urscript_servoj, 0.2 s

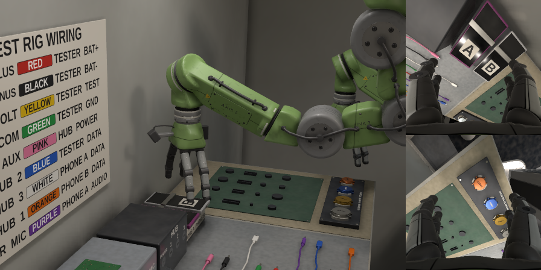R joints -9 -56 74 100 107 163 -57, 308 -158 906, 0 0 -100, -99 14 0, 126, tips 18 -74 147, 18 74 147, -18 74 147, -18 -74 147. L joints 24 -24 86 53 115 154 -117, 434 357 932, 1 0 -100, 88 -48 1, 126, tips 18 74 147, 18 -74 147, -18 -74 147, -18 74 147. Torso joints 699. Base. Camera -363 1279 1412, 61 -74 -29, -77 -64 2
servoj([-0.1531, -0.9804, 1.2950, 1.7440, 1.8620, 2.8502, -0.9888]) # right
rq_move(0) # right
set_thumb([0.018, -0.074, 0.147]) # right
set_index([0.018, 0.074, 0.147]) # right
set_middle([-0.018, 0.074, 0.147]) # right
set_ring([-0.018, -0.074, 0.147]) # right
servoj([0.4179, -0.4214, 1.5049, 0.9254, 2.0138, 2.6794, -2.0478]) # left
rq_move(0) # left
set_thumb([0.018, 0.074, 0.147]) # left
set_index([0.018, -0.074, 0.147]) # left
set_middle([-0.018, -0.074, 0.147]) # left
set_ring([-0.018, 0.074, 0.147]) # left
set_torso([0.699])
set_base([0.000, 0.000, 0.0000])

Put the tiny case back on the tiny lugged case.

halt
